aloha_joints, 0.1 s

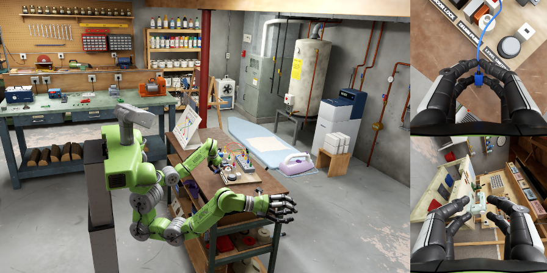R joints 41 -7 94 57 39 -73 22, 579 -537 392, 90 -42 -11, 0 -24 97, 30, tips 18 -23 147, 18 23 147, -18 23 147, -18 -23 147. L joints 6 10 68 50 115 132 -115, 629 326 100, 34 31 -89, 60 -80 -5, 0, tips 19 7 148, 18 -8 147, -18 -13 146, -18 14 146. Torso joints 586. Base. Camera -67 -1307 1091, 32 86 -39, 94 -33 4
[0.109, 0.176, 1.178, 0.877, 2.015, 2.301, -2.013, 0.00, 0.019, 0.007, 0.148, 0.018, -0.008, 0.147, -0.018, -0.013, 0.146, -0.018, 0.014, 0.146, 0.717, -0.117, 1.646, 0.988, 0.677, -1.268, 0.386, 0.24, 0.018, -0.023, 0.147, 0.018, 0.023, 0.147, -0.018, 0.023, 0.147, -0.018, -0.023, 0.147, 0.586, 0.000, 0.000, 0.000]

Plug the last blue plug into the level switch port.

[0.054, 0.131, 1.153, 0.976, 1.947, 2.213, -1.855, 0.00, 0.019, -0.016, 0.135, 0.018, 0.023, 0.128, -0.018, 0.015, 0.131, -0.018, -0.014, 0.132, 0.717, -0.117, 1.646, 0.988, 0.678, -1.268, 0.386, 0.24, 0.018, -0.023, 0.147, 0.018, 0.023, 0.147, -0.018, 0.023, 0.147, -0.018, -0.023, 0.147, 0.586, 0.000, 0.000, 0.000]
